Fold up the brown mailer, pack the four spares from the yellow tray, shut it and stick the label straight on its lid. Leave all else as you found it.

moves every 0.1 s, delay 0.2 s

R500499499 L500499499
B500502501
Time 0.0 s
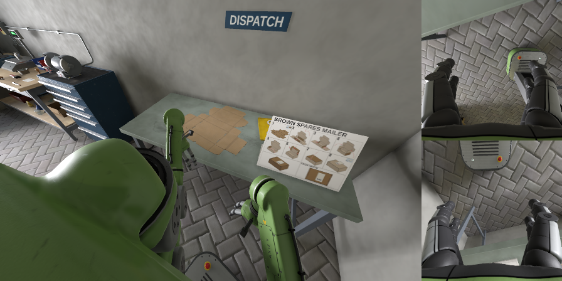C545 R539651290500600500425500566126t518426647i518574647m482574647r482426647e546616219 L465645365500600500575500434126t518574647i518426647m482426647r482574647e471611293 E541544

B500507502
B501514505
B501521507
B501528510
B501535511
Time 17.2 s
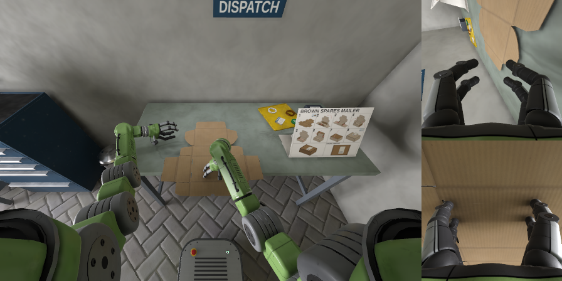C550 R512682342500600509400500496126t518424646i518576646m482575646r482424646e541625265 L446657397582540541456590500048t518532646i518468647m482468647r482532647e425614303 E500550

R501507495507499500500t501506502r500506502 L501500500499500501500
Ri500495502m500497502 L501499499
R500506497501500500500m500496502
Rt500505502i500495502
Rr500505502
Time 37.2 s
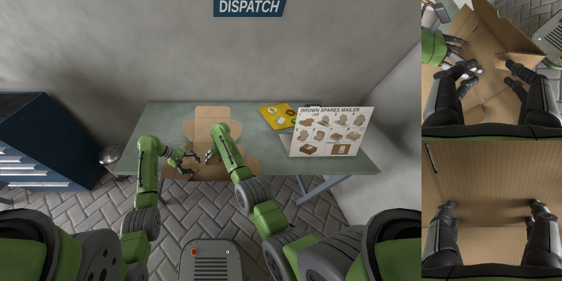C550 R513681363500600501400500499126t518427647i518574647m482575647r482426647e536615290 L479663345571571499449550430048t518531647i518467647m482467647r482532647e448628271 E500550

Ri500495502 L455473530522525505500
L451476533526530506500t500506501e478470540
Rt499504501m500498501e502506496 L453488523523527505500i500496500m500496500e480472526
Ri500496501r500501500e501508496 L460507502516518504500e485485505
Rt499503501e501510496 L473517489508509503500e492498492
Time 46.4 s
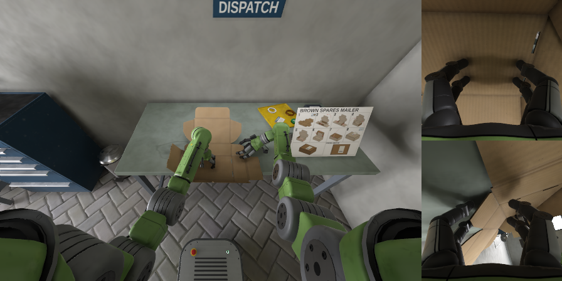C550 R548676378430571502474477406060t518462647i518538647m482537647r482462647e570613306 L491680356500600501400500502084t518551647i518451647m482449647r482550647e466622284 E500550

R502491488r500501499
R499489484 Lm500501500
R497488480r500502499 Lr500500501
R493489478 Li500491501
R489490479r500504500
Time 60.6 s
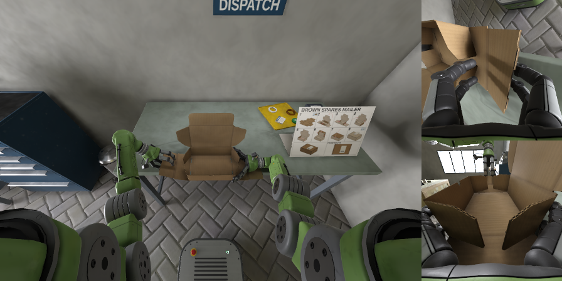C550 R529674352400507502502500600126t518402629i518598632m482596634r482403633e570622294 L444669350558582500418558499055t518536646i518465646m482464647r482535646e436618279 E500550

L513507502500500516500
Ri500496503 L513517507500500517500t500499501
Rr500502501 L516520507500500513500
L521515504
L522510500t500499500
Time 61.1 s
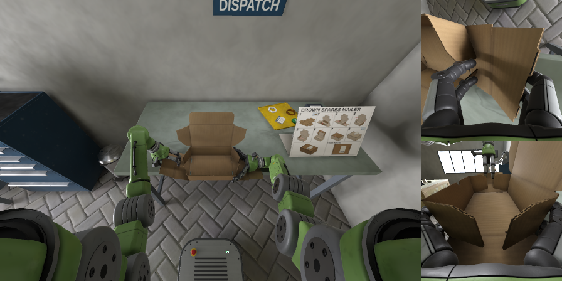C550 R529674353400507502502500600126t518401628i518599631m482596634r482403633e571622294 L449670351540592500408540499056t518536646i518464646m482464647r482535646e444620276 E500550

Ri500495504 L520508498500500500500r500498501
L517504498t500497500
L515499498
Rr500502502 L515492499500500498500r500497500
L514485499i500500501
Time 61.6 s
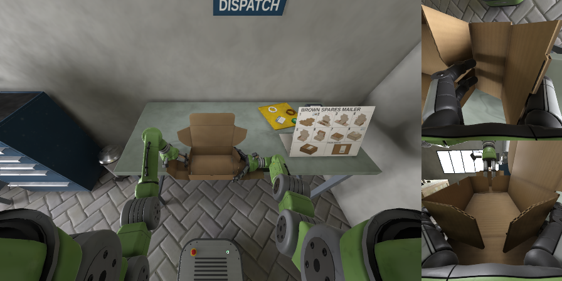C550 R530674353400507502502500600126t518402629i518599631m482596633r482403632e571622294 L459675352533594500406533499055t518536647i518465646m482465647r482536647e447622276 E500550

Rr500503502 L514479499500500492500t500506500i500494501m500493500r500505500
L517475499500500482500t500511500i500488501m500487500r500511500
Ri500497502 L513479499500500481500i500487500m500486500
Rr500502502 L506489499t500506499i500488499m500488499
Li500497499m500497499
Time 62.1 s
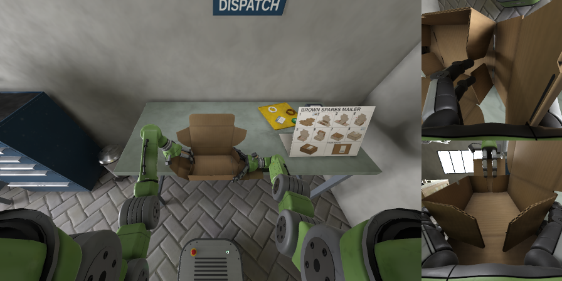C550 R529674352400507502502500600126t518402629i518598632m482596634r482404632e570622294 L467665352549587500413549499068t518542647i518458647m482458647r482541647e448619276 E500550

Li500501500m500502500
Lt500497500i500506500m500506500r500495500
Rr500503502 Lt500492500i500511500m500511500r500489499
Lt500490500i500513500m500513500r500486499
L498499497t500496500i500505500m500505500r500493500
Lt500494500i500505500m500505500r500493500
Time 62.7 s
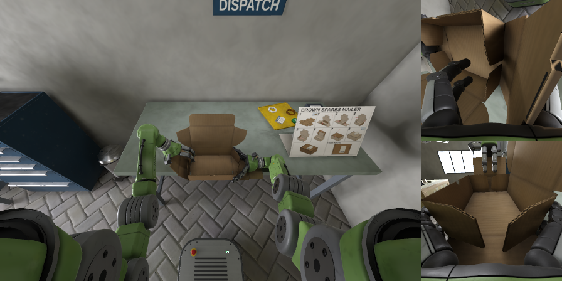C550 R529674352400507502502500600126t518402629i518597632m482596634r482403633e570622294 L469664352553585500415553499074t518545646i518454647m482454646r482545647e447618276 E500550

Lt500495500i500503500m500503500r500495500
Rr500502501 L500499499t500504500i500496500m500496500r500505500
Lt500511500i500490500m500491500r500512500
Lt500513500i500490500m500490500r500514500
L501497499500500497500t500501500i500499500m500499500r500506500
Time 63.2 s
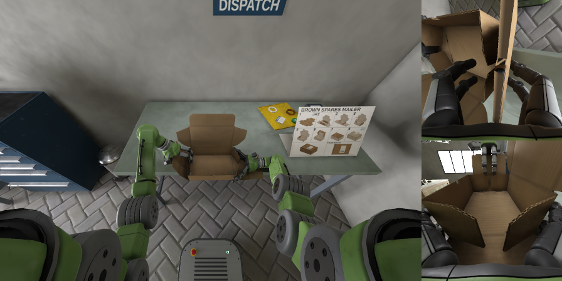C550 R529674352400507502502500600126t518402629i518598632m482596634r482404633e571622294 L468664352553585500415553499055t518535647i518464647m482464646r482535647e447618275 E500550

L506489499500500489500t500502500i500497500m500496500r500505499e496500503
L511482499500500480500t500503500i500495500m500495500r500503500e493500503
L510481499501498472500t500511500i500488500m500488500r500508500
L506483499501496467500t500504500i500496500m500496500r500501500
L499485498502494461500t500507500i500494500m500494500r500504500
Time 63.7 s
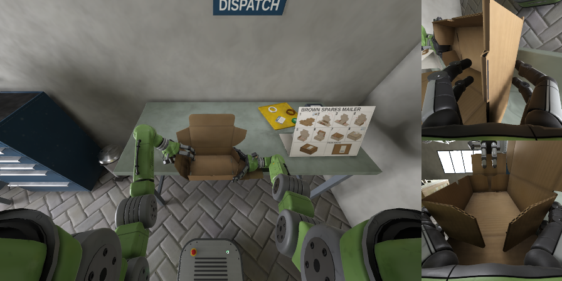C550 R529674352400507502502500600126t518402629i518598632m482596634r482404632e570622294 L471660352564577500423564499076t518547647i518455647m482455647r482549646e445618276 E500550

L492488498503493456500t500506500i500495500m500495500r500504500
L484495497504492453500t500506499r500505500
L481503496505491457500t500499500i500499500m500499500r500499500
L485512496504493470500t500496500m500502500
L493519497503496484500t500491501i500502500m500503500
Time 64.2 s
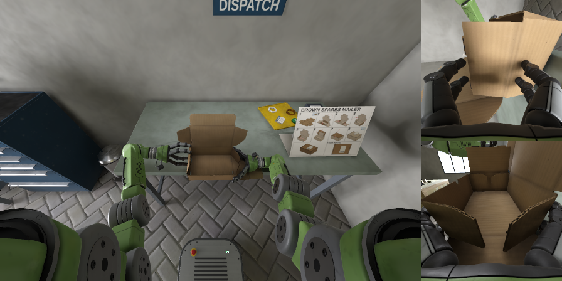C550 R529674352400507502502500600126t518402629i518598632m482596634r482404632e571622294 L470651352598517510484599498099t518560646i518445647m482445647r482556647e438622276 E500550

L501520499501500495500t500494501i500501500m500501500
L505518500500505503500t500492501i500506501m500506501r500493501
Ri500496503 L510511501499512513500t500492501i500513501m500513501r500486501
L515504501498515522500t500488500i500521500m500521500r500478500
L517499500498511529500t500488499i500520498m500520498r500480498
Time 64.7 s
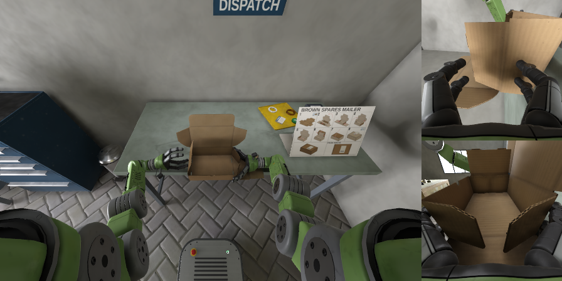C550 R530674353400507502502500600126t518402629i518598632m482596633r482404632e571622294 L466659352598489515511599502087t518550647i518447647m482447647r482553647e433626282 E500550

L518497498499505533500t500506499i500495499m500494499r500506499
L519497497500501536500t500508499m500488499
L518498498500500535500t500509500i500486500m500483500r500517501
Rt500500501 L511499499500500522500t500503500m500489500r500511500
Li500497500m500492500
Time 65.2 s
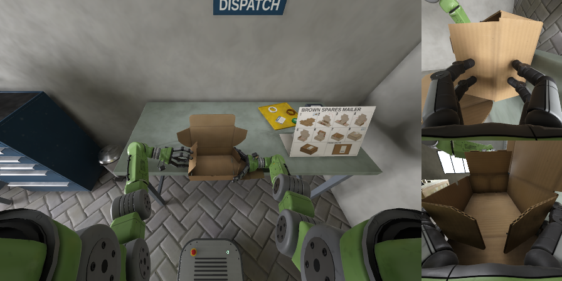C550 R530674352400507502502500600126t518402629i518598631m482596633r482403632e571622294 L473661351592538500462592500072t518546646i518458647m482459647r482543646e440622279 E500550

L500501500i500498500m500499500r500500499
Lm500502500r500496500
Rt500502501i500494504m500497502r500504503 L501500498500500503500t500496500i500503500m500504500r500497500
Rt500503502i500493505m500496503r500505504 L505499497500500511500t500495500i500505500m500505500r500494500
L508499497500499519500t500496500m500505500r500494500
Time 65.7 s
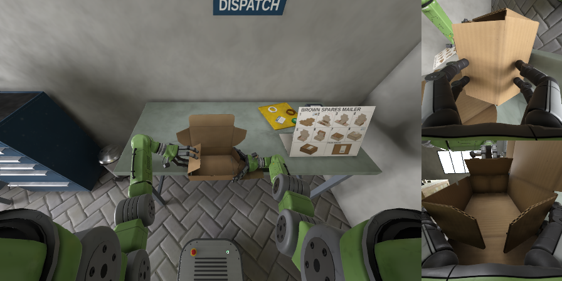C550 R529674352400507502502500600126t518401629i518598632m482596633r482403632e571622294 L475661352583555500445583499081t518549646i518451647m482448646r482552646e443622277 E500550

L508501498500499523500t500502500m500505500
Rm500498501r500506504 L507503499501499524500t500500501i500504500m500504500
Rt500501501i500496503 L506504498503499524500t500496500i500508500m500508500r500492500
L505505497505498523500t500493500i500510500m500509500r500490500
L504506496506498523500t500493500i500509500m500508500
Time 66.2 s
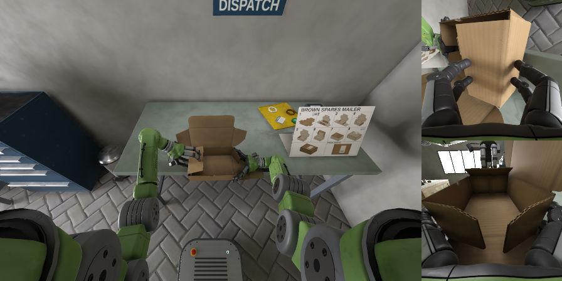C550 R529674352400507502502500600126t518403630i518596633m482595635r482404633e570622294 L478663351563578501422563499076t518547647i518456646m482455646r482546646e448621274 E500550

L502506496507499523500t500493499i500510499m500508499r500490499
Ri500497502 L503506495508499521500t500493499i500510499m500507499r500489499
L503507495509497519500t500493499i500510499m500507499r500489499
Rt500501501i500496502m500498501r500504503 L501508495510497518500t500494500i500509499m500505500r500490499
L499508495509498516500
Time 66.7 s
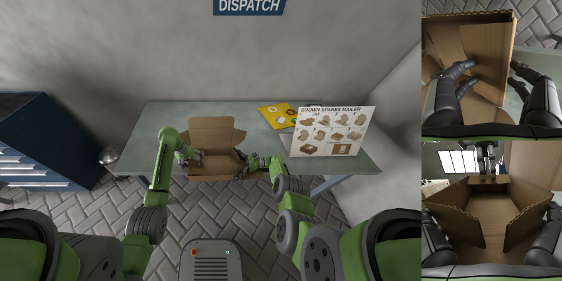C550 R529674352400507501501500600126t518403630i518595634m482594634r482405633e570622294 L479666350527596512404527501058t518538646i518464646m482467646r482538646e454623268 E500550

Ri500497502 L498505496505499510500
Rm500499501r500505504 L499503498502499504500m500501500
Li500505499m500502499r500493499
hold
Lt500498499i500506499
